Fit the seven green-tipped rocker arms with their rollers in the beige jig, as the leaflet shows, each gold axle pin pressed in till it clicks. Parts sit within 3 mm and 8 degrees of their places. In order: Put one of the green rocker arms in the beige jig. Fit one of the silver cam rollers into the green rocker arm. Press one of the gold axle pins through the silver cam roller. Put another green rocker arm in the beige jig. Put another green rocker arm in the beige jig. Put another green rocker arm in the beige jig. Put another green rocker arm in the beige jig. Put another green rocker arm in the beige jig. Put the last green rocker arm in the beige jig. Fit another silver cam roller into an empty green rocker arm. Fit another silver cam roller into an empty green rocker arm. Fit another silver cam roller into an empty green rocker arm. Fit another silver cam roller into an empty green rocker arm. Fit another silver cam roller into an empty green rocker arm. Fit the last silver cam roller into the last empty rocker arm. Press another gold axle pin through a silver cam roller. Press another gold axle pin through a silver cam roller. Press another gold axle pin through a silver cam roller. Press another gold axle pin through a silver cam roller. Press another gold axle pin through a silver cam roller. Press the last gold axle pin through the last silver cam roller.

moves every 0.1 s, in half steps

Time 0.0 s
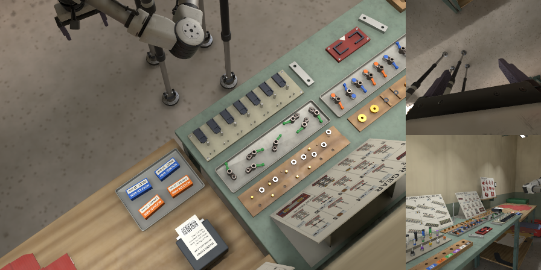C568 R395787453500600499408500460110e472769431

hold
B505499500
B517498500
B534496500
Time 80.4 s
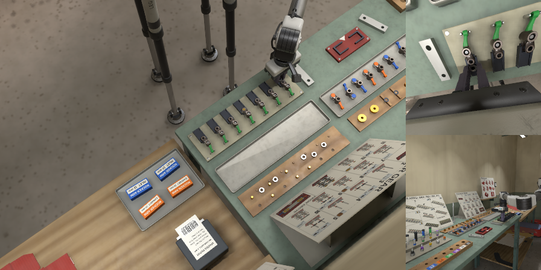C568 R547842438500600500419500441016e566788524

R514500480
R508500488
hold
hold
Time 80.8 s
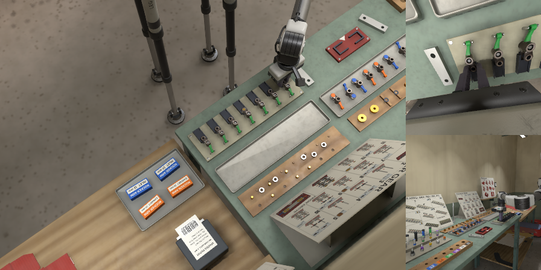C568 R549842434500600500419500441016e567788522

hold
R500500500500500500508
hold
hold
hold
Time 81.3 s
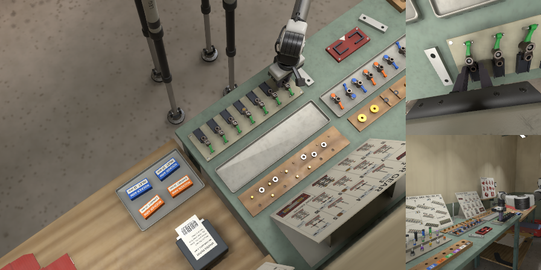C568 R549842434500600500419500441024e567788522

R500492500
R501478497
R508468482
R524466457e517476460
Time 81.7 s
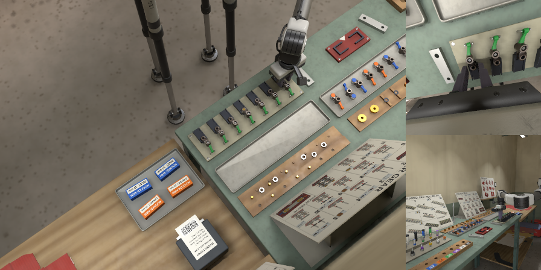C568 R550838433500600500419500441024e567786521

R538474430e522478432
R548486412e521486419
R550498405e517490408
R553500401
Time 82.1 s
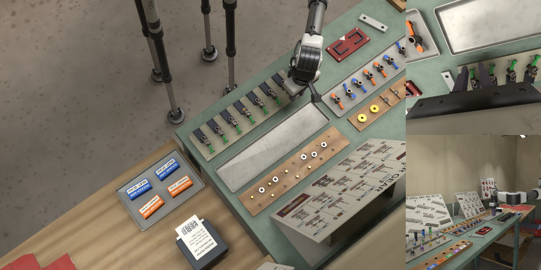C568 R560834415499600501419500441024e571783505

R553500401
R555500401
R555502401e498490409
R553502401e494484408
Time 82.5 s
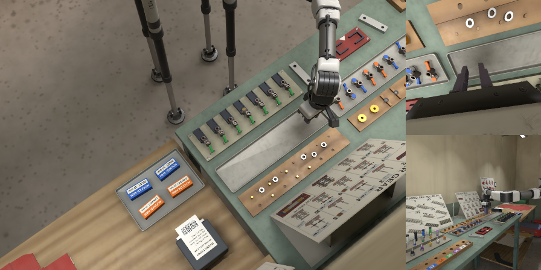C568 R571834395499600501419500441024e572782486

R550504406
R547510414
R538514435
R523518459
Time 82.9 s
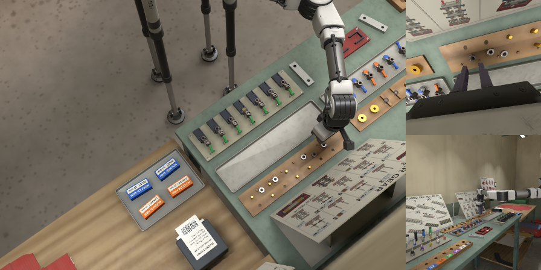C568 R578836380499600501419500441024e569781469

R512516481
R505514492
R501510497
R500506500
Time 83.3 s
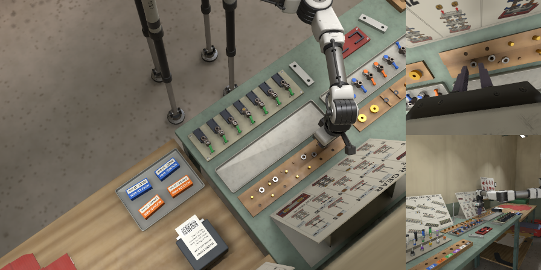C568 R580839378500600500419500441024e568782466

hold
hold
R500510500
R500520500
R500526500
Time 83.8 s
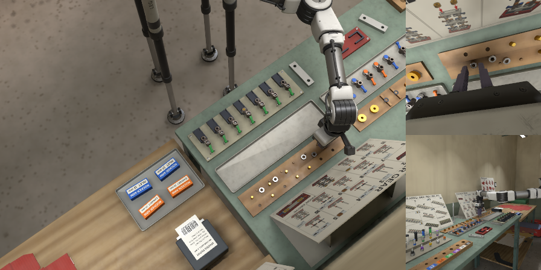C568 R580841378500600500419500441024e568783467

R500522500
R500516500
R500508500e500498500
Re501494502
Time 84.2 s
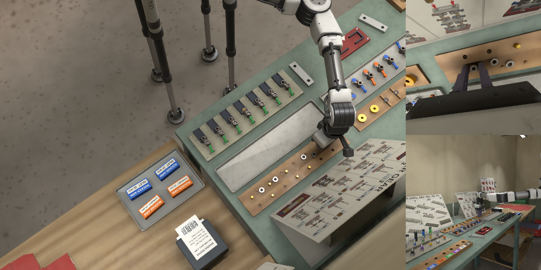C568 R580844378500600500419500441024e568785466

R502500499
R500502500
R500502500500500500489
hold
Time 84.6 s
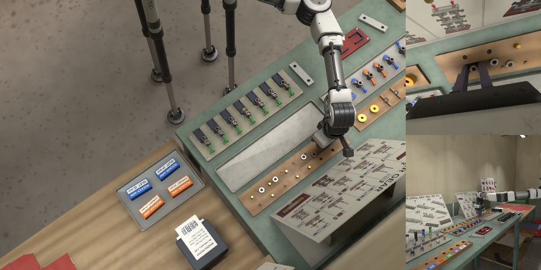C568 R580844378500600500419500441024e568784466

hold
hold
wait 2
R500484500
R497468503
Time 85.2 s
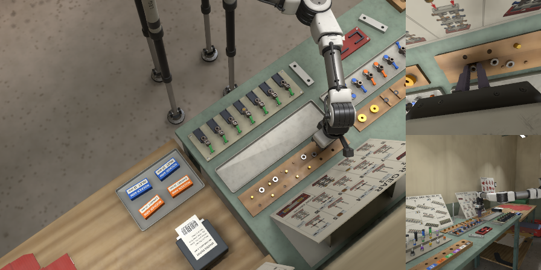C568 R580844378500600500419500441016e568784467

R484454519
R464452541
R447464565e517488568
R434482580e515496575
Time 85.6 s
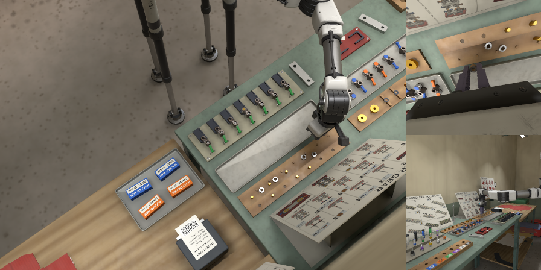C568 R575835383500600500419500441016e570781474

R428498587e512504583
R426502587e507508576
R426502587e503510578
R426500587e500512575
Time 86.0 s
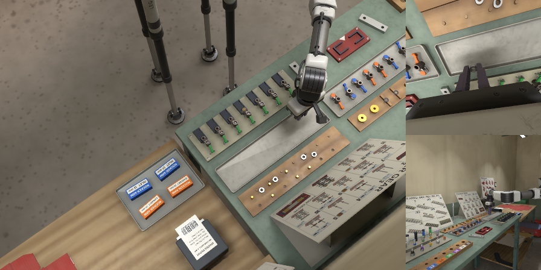C568 R559834402501600500419500441016e572782491

R426500587e497506567
R426502587
R426500587
R426502587
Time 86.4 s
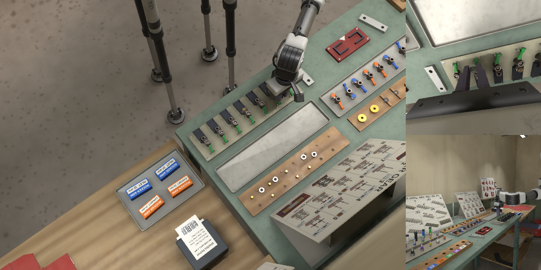C568 R545834419501600500419500441016e571784505

R433510578
R444522566e488512547
R464528541
R484528519
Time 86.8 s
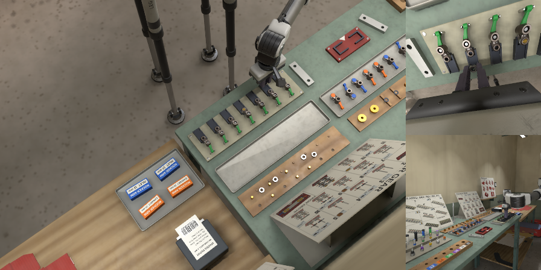C568 R534837432500600500419500441016e569786514

R495522504
R500514500
R500508500
hold
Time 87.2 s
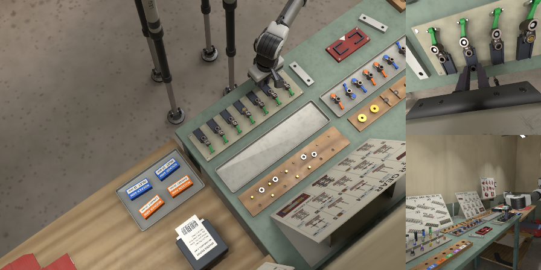C568 R533841433500600500419500441016e569788515

R500502500
hold
hold
R504500494
R508502488
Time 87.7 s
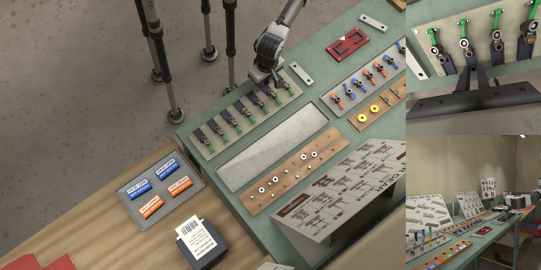C568 R534841432500600500419500441016e569788515

R514502480
R518502474
R521500471
R520500473
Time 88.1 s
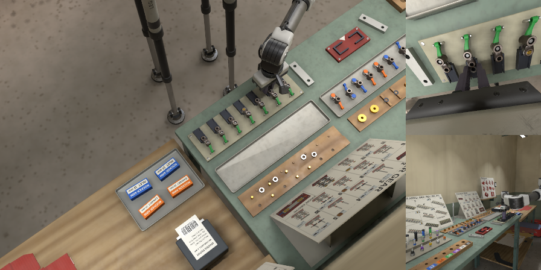C568 R537842427500600500419500441016e569788511

R515502482
R508500488
hold
hold
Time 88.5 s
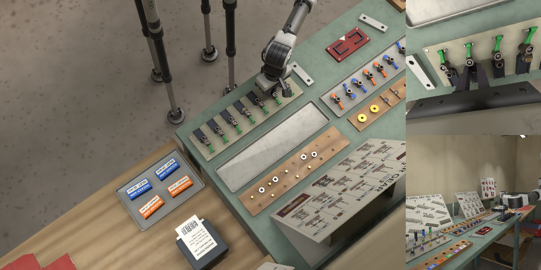C568 R539842425500600500419500441016e570788509

hold
R500500500500500500514
R500502500500500500508
hold
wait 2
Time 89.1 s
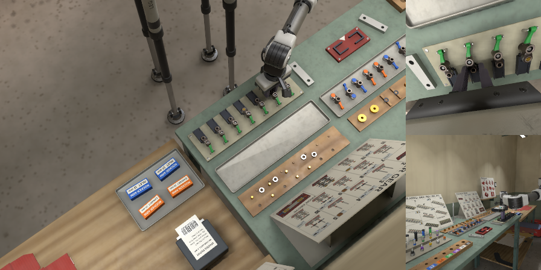C568 R539842425500600500419500441025e570788509

hold
R500498500
R502486499
R504472494
R515466473e508476476
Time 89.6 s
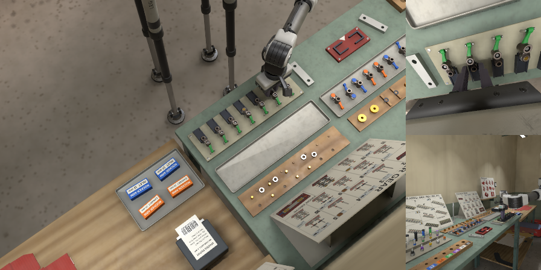C568 R539840425500600500419500441024e570787508

R531468446e510476453
R545480421e510478430
R552492410
R554500405
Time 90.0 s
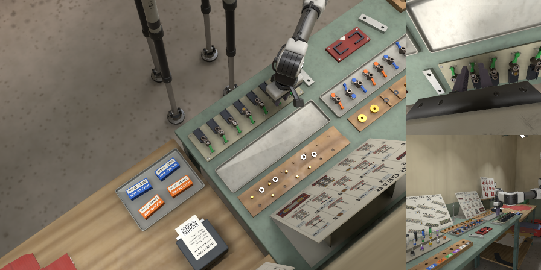C568 R547835411500600501419500441024e572783497

R556500404
R555500402e496492420
R555502402e493484417
R558502404
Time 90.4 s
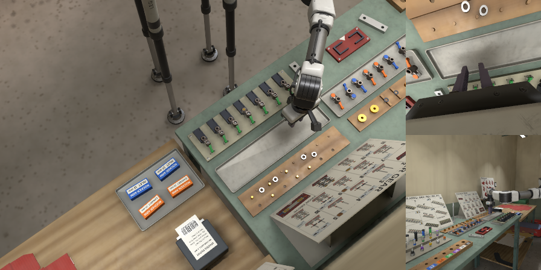C568 R558834392499600501419500441024e571782480

R557504406
R551508413
R542512424
R530516448
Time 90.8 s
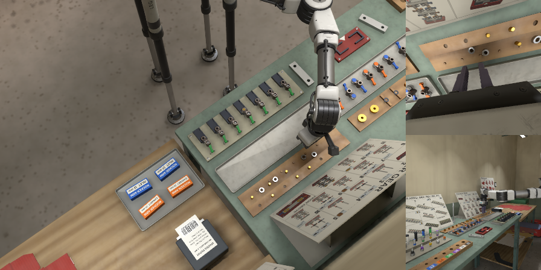C568 R568836375499600501419500441024e567781464

R519518471e491498476
R508516488e496500491
R503510497
R500508500
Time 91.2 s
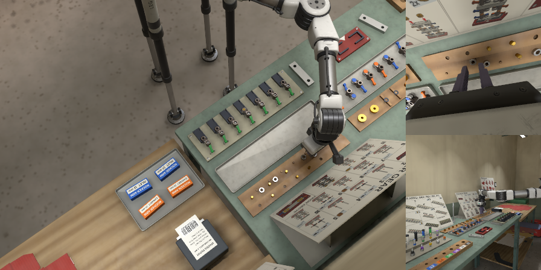C568 R570838371500600500419500441024e566782460

hold
R500502500
hold
hold
R500510500
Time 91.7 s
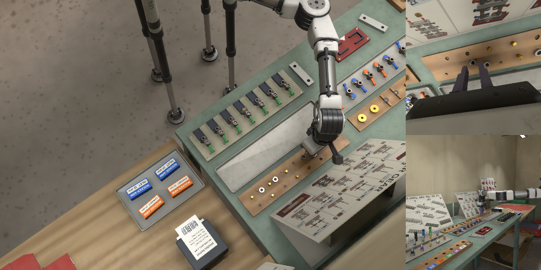C568 R570839371500600500419500441024e566782460

R500518500
R500524500
R500520500
R500516500
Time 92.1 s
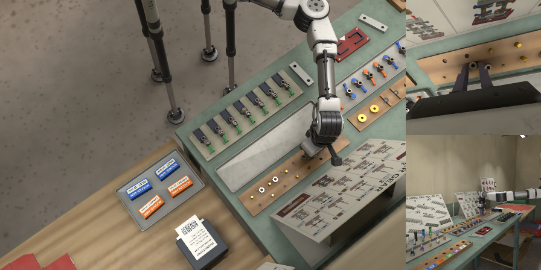C568 R570843371500600500419500441024e566784460

hold
R500504500
hold
R500500500500498500489
hold
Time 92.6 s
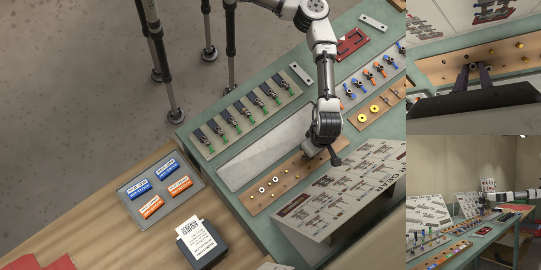C568 R570844371500600500419500441024e565785460

R500500500500500500500
hold
hold
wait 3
R500484500
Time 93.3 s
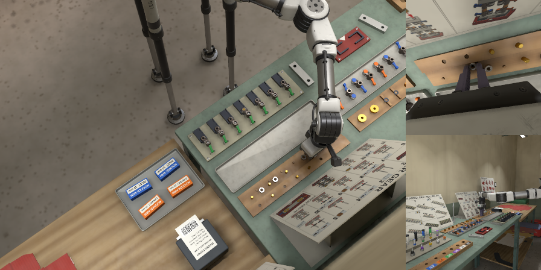C568 R570844371500600500419500441016e565785460

R497468503
R482454520e510476522
R462454542e517476539
R445466563e521488561
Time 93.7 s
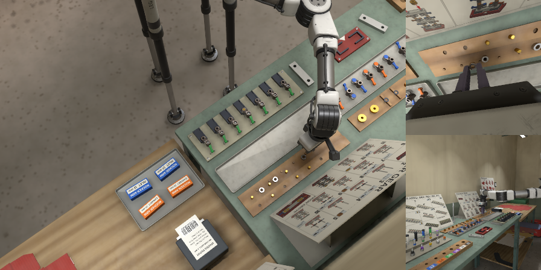C568 R567836375500600500419500441016e567781464

R431484579e520502570
R423496586e517510573
R422500587e512510566
R422502587e509510563
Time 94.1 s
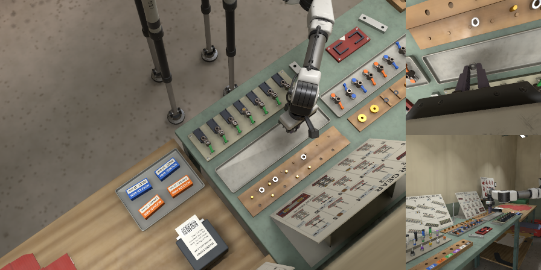C568 R553834391501600500419500441016e571782478

R423502586e506512562
R423500586e503508554
R422500587
R422502587
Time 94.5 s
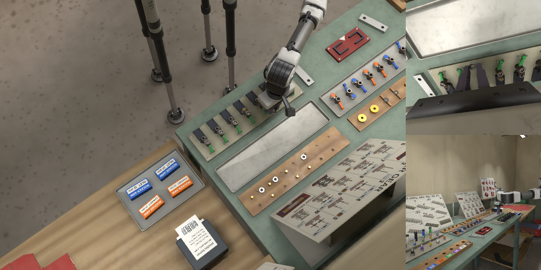C568 R537834408501600500419500441016e572784490

R423502584
R429510578e497510537
R439520565
R460528543
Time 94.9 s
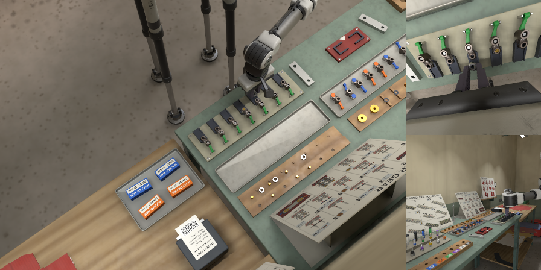C568 R523836423501600500419500441016e572786498

R482528520
R496522506
R500514500
R500508500
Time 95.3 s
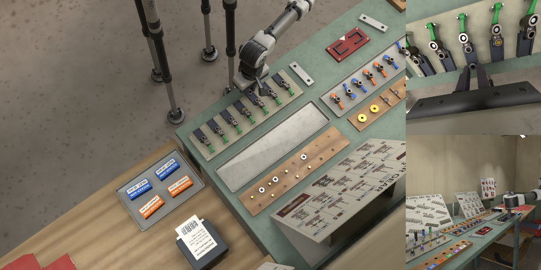C568 R521841426500600500419500441016e571789500

hold
R500502500
hold
hold
R504502494
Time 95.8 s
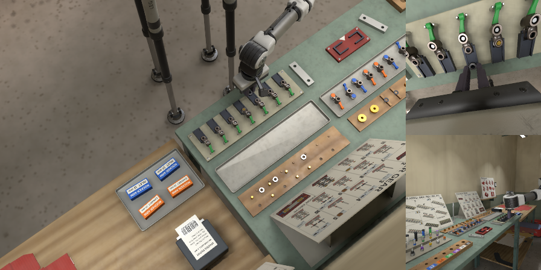C568 R521841425500600500419500441016e571789500

R508502488
R514502480
R518502474
R521502471
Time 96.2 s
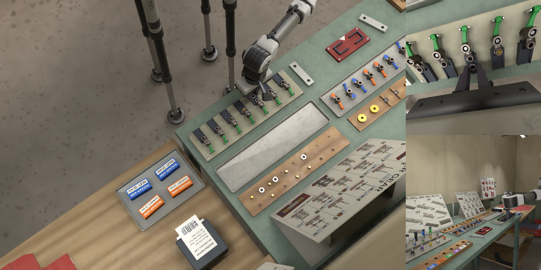C568 R524842421500600500419500441016e571789498

R520500473
R514500480
R510502488
hold
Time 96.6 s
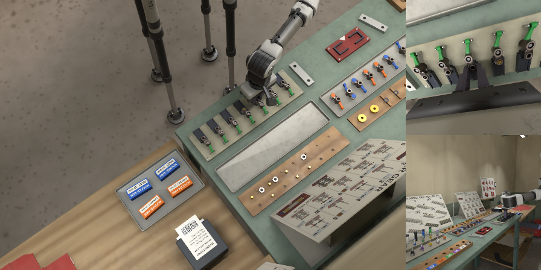C568 R526842418500600500419500441016e571789495

hold
hold
hold
R500500500500500500508
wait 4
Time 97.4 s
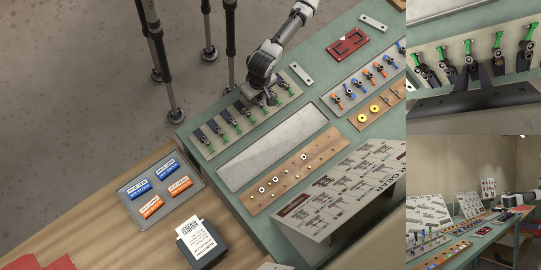C568 R527842418500600500419500441024e571789495

hold
R500498500
R501484497
R505470492e503478490
R523464466e504474475
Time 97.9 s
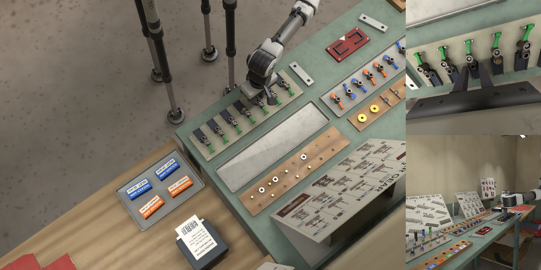C568 R527839417500600500419500441024e571787495

R545470436e504474458
R560484416
R568494406
R570498401
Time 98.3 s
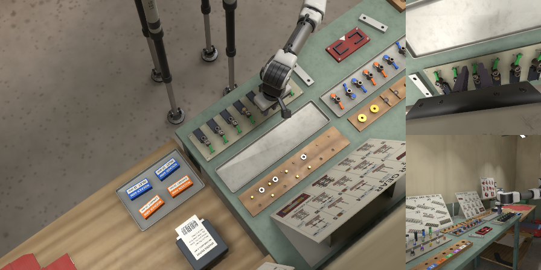C568 R538835402500600501419500441024e572784485

R571500399e491490431
R571502399e488488428
R570502401e485484425
R569506404e480490424
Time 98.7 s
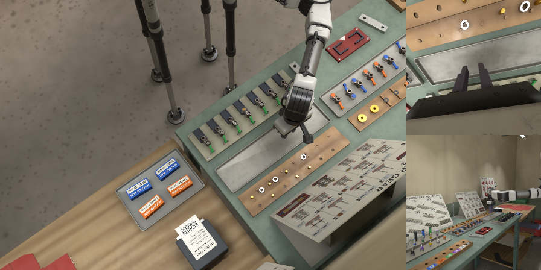C568 R552835383499600501419500441024e569782470

R563508412e477496427
R548516433e480502446
R530518459e486502463
R515518482
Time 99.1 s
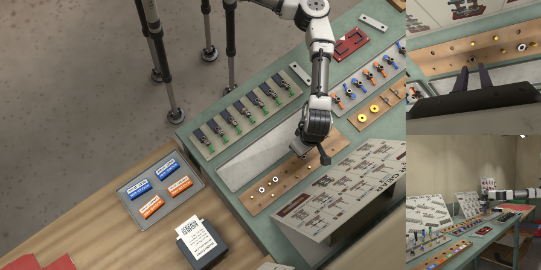C568 R562837369499600501419500441024e565781458

R506514493
R501510497
hold
R500502500
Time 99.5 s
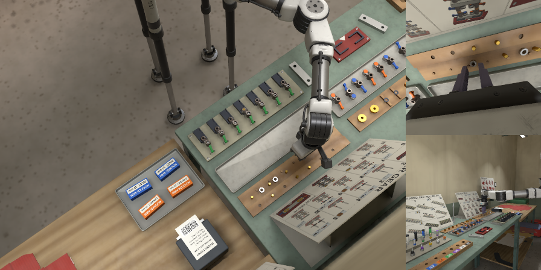C568 R562839368500600500419500441024e565782457

hold
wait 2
R500500500500510500497
R501502502500524500507
R501502502500544500500
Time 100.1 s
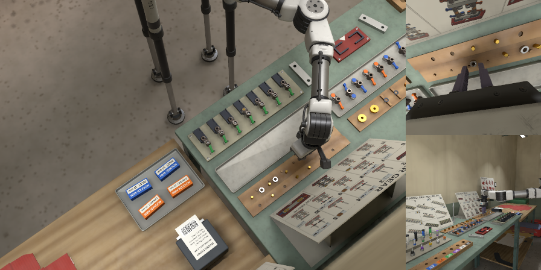C568 R562839368500600500415500447024e565782458

R501502502500562500500
R501500502500574500500e501494504
R503502501500578500500
R503502501500576500500
